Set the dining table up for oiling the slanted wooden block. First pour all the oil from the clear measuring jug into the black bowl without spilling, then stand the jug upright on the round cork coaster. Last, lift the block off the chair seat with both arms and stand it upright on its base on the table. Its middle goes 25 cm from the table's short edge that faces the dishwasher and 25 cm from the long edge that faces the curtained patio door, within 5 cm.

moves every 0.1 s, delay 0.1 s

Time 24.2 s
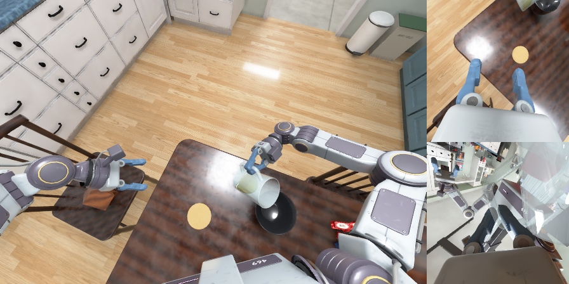C569 R527622273429498429553565446002e605590267 L451613268560579513522500403055e446533227 E488568

R514498489512499516500
R516497487513499517500
R517496486514500517500
R517495486514500516500
R517494486513499516500
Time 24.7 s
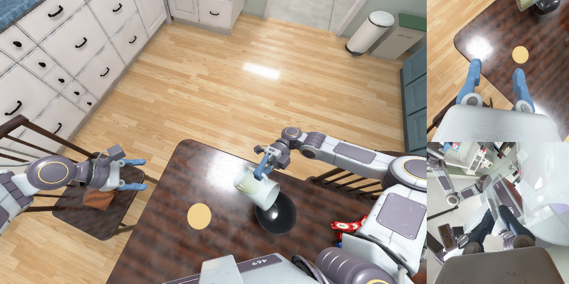C569 R533621268430495428534585460002e609589263 L451613268560579513522500403055e446533227 E488568

R516494486512499514500
R515495486511499513500
R515495487510499512500
R515496488510499512500
R515496488510500511500
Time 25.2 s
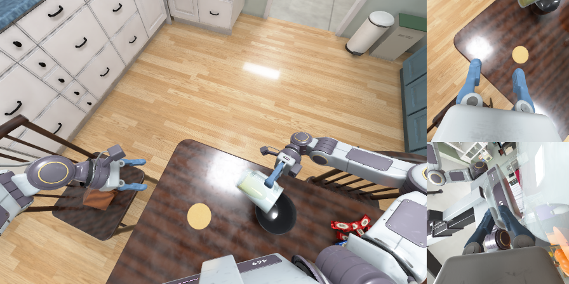C569 R540619262432493427516596476002e613584258 L451613268560579513522500403055e446533227 E488568

R515496487509500511500
R515496487509499511500
R516496487510499512500
R516496486510499512500
R517496485511499512500
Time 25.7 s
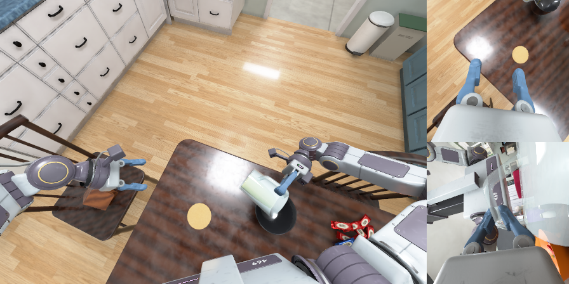C569 R547617257433492426498600490002e616580253 L451613268560579513522500403055e446533227 E488568

R518496484511499513500
R520497484512499514500
R520498483513499515500
R521499482514499516500
R519500484513499515500
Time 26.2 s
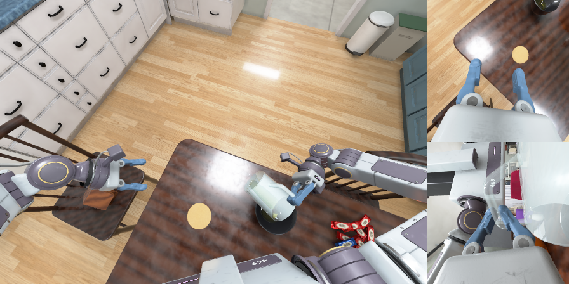C569 R555616250435491424477597508002e616572250 L451613268560579513522500403055e446533227 E488568

R517501486511499513500
R513502489509499510500
R509501492506500507500
R505501496
hold
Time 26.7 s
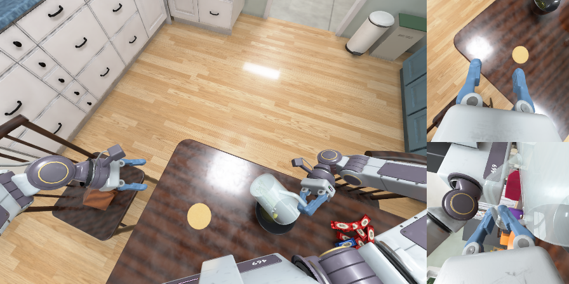C569 R561617245437491423461590521002e613564251 L451613268560579513522500403055e446533227 E488568

R501500500
hold
hold
R500500500501500501500
hold
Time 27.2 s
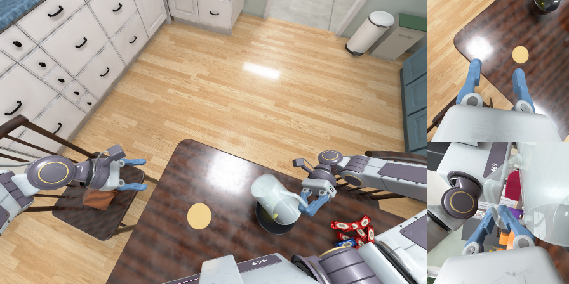C569 R561617245437491423461590521002e612564252 L451613268560579513522500403055e446533227 E488568

hold
hold
hold
hold
hold
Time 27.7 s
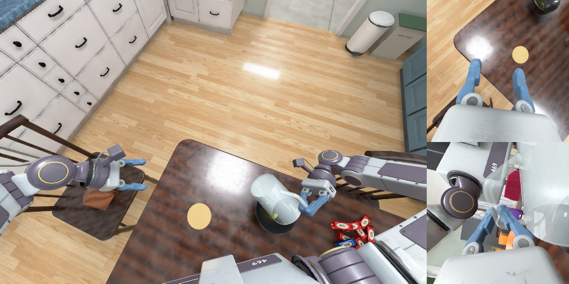C569 R561617245437491423460589522001e612564252 L451613268560579513522500403055e446533227 E488568

hold
hold
hold
hold
hold
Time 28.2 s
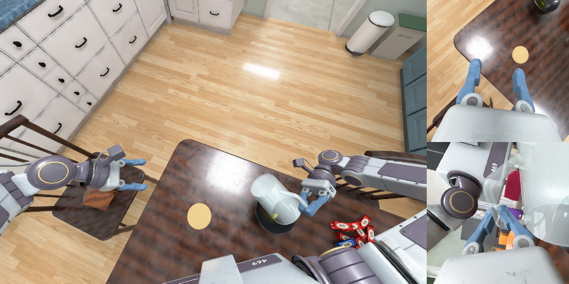C569 R561617245437491423460589522001e612564252 L451613268560579513522500403055e446533227 E488568

hold
hold
hold
hold
hold
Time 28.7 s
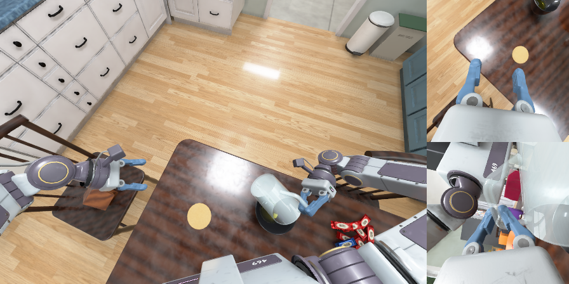C569 R561617245437491423460589522001e612564252 L451613268560579513522500403055e446533227 E488568

hold
hold
hold
hold
hold
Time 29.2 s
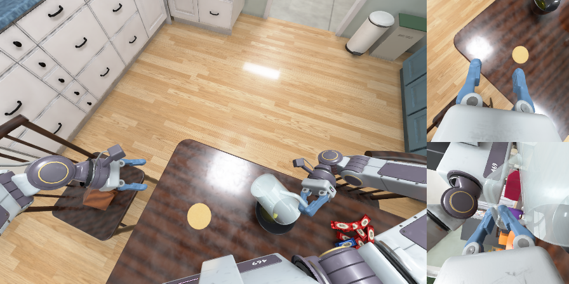C569 R561617245437491423460589522001e612564252 L451613268560579513522500403055e446533227 E488568

hold
hold
hold
hold
hold
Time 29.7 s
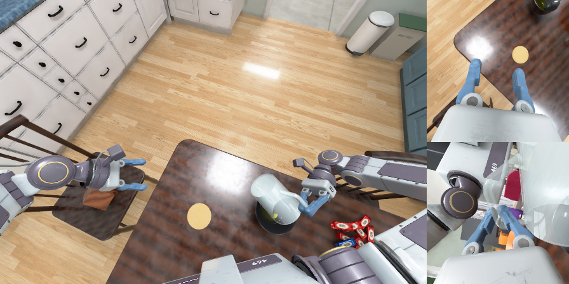C569 R561617245437491423460589522001e612564252 L451613268560579513522500403055e446533227 E488568

hold
hold
hold
hold
hold
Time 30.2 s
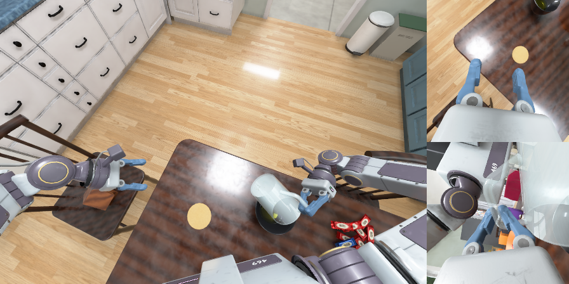C569 R561617245437491423460589522001e612564252 L451613268560579513522500403055e446533227 E488568

hold
hold
hold
hold
hold
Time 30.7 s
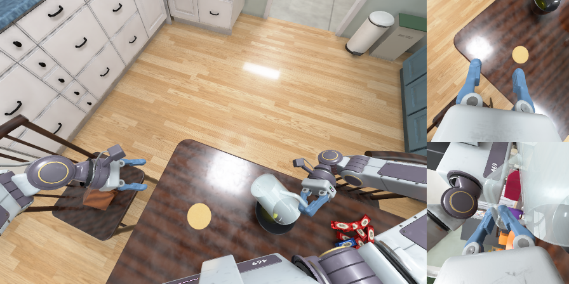C569 R561617245437491423460589522001e612564252 L451613268560579513522500403055e446533227 E488568

hold
hold
hold
hold
hold
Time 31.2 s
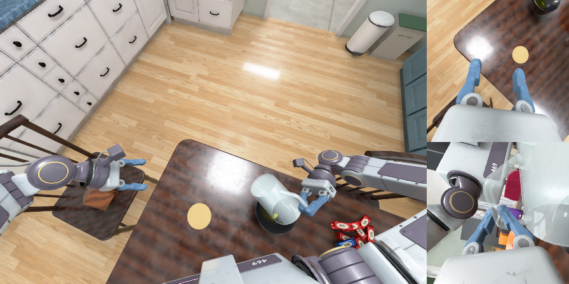C569 R561617245437491423460589522001e612564252 L451613268560579513522500403055e446533227 E488568

hold
hold
hold
hold
hold
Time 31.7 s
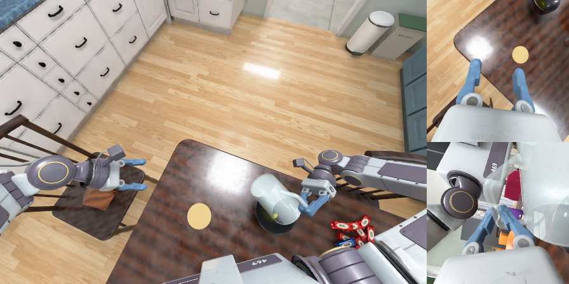C569 R561617245437491423460589522001e612564252 L451613268560579513522500403055e446533227 E488568

hold
hold
hold
hold
hold
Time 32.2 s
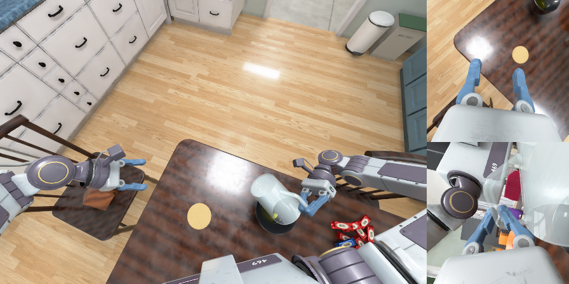C569 R561617245437491423460589522001e612564252 L451613268560579513522500403055e446533227 E488568

hold
hold
hold
hold
hold
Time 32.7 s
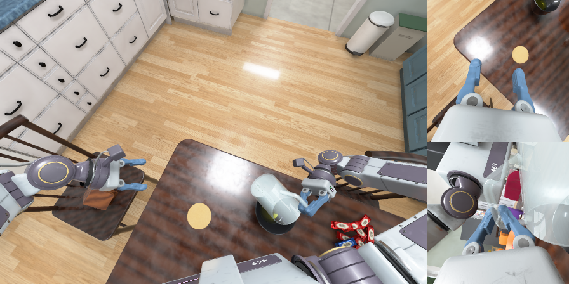C569 R561617245437491423460589522001e612564252 L451613268560579513522500403055e446533227 E488568

hold
hold
R496500503498500498500
R492500506495500495500
R485499512490500490500
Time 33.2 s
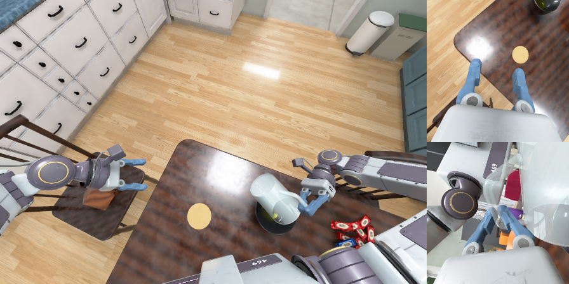C569 R561617245437491423462590521001e613564252 L451613268560579513522500403055e446533227 E488568

R479499518485501485500
R472501524481501480500
R467502528478501477500
R464504531477502475500
R464505532477503474500
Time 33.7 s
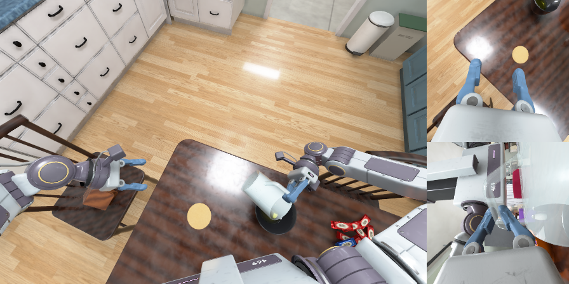C569 R550617254435489425487599496001e616576252 L451613268560579513522500403055e446533227 E488568

R465507531477503473500
R466508530477502473500
R467508528477502473500
R469507526477502473500
R472505523476501473500
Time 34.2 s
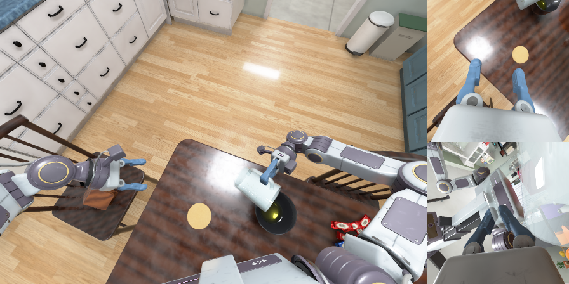C569 R535620266430492429527589464001e612587260 L451613268560579513522500403055e446533227 E488568

R474504521476501473500
R476503518477501473500
R477502514478502473500
R473503508479502475500
R467505501480503478500
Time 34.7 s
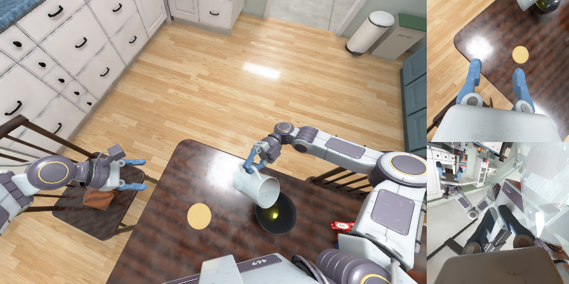C569 R524622274428498431557555439001e605591266 L451613268560579513522500403055e446533227 E488568

R457509493483505482500
R449512486485506485500
R443514480487507487500
R439516478488508488500
R437516477488509488500
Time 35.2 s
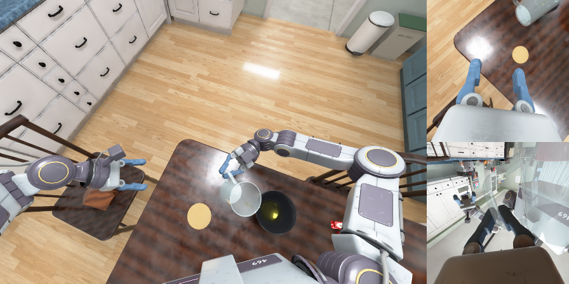C569 R504626269423501436562524425001e598596272 L451613268560579513522500403055e446533227 E488568

R438517477489509489500
R442518478489508489500
R449521480491507490500
R460526485493505492500
R472531489495504495500
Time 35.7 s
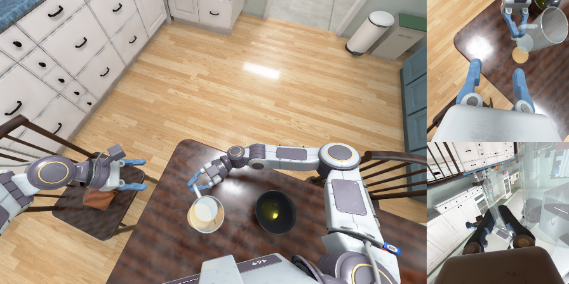C569 R479634260417504444556502417001e583605277 L451613268560579513522500403055e446533227 E488568

R484533493497503497500
R493531496
R498525498
R499518499
hold
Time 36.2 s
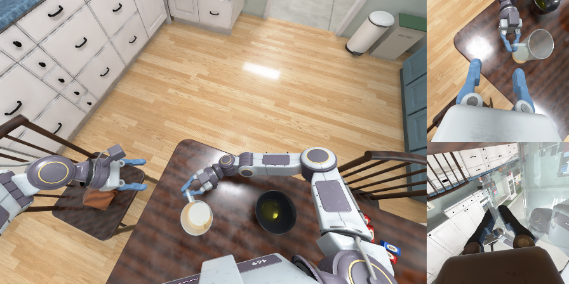C569 R473647258415505447553497415001e575613277 L451613268560579513522500403055e446533227 E488568

R500505500
hold
hold
hold
hold
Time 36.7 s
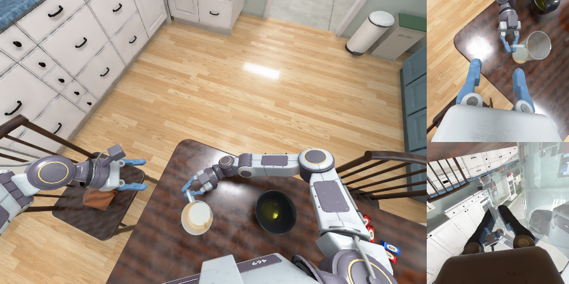C569 R473648258415506447553497415001e574614276 L451613268560579513522500403055e446533227 E488568

hold
hold
hold
hold
hold
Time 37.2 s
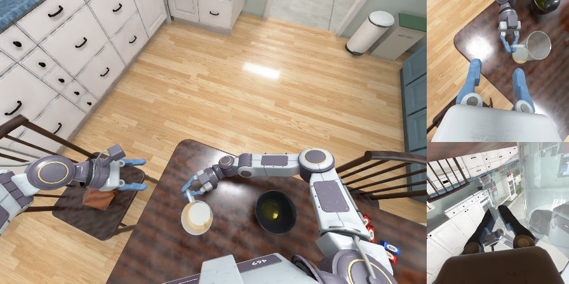C569 R473648258415506447553497415001e574614276 L451613268560579513522500403055e446533227 E488568

hold
hold
hold
R500500500499500499500
hold
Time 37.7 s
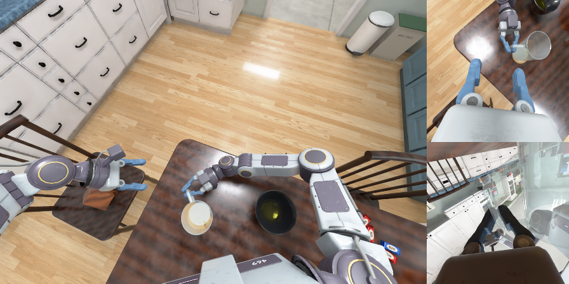C569 R473648258415506447553497415001e574614276 L451613268560579513522500403055e446533227 E488568

hold
hold
hold
hold
hold
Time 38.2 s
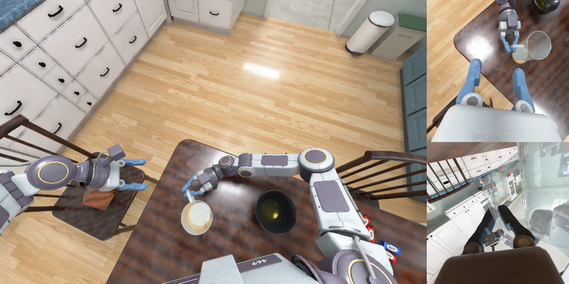C569 R473648258415506447553496415001e574614276 L451613268560579513522500403055e446533227 E488568

R499502499
R498504498
R497507497
R497508498
R498507499
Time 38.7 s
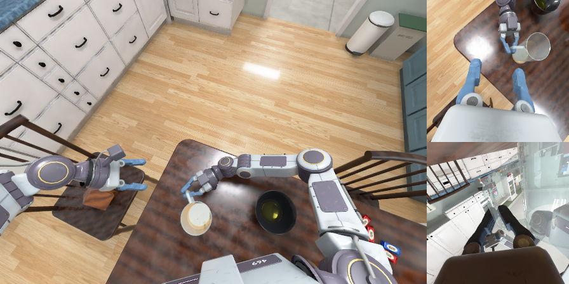C569 R473650257416506447553496415001e573615276 L451613268560579513522500403055e446533227 E488568

R499505499
R500504499
hold
hold
hold
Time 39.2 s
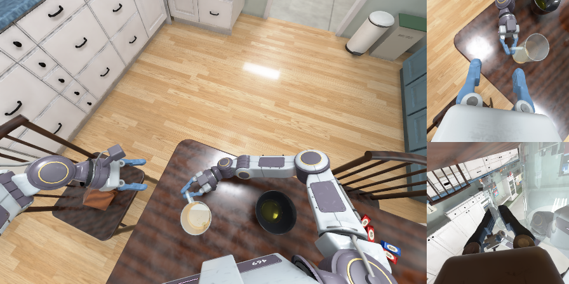C569 R472652257415506447553495415001e572616276 L451613268560579513522500403055e446533227 E488568

hold
hold
R500500500500500500500
hold
hold
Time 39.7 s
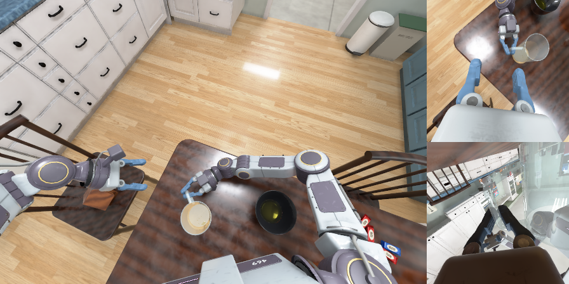C569 R472652257415506447553495415001e572616276 L451613268560579513522500403055e446533227 E488568

hold
R500500500500500500500
hold
hold
hold
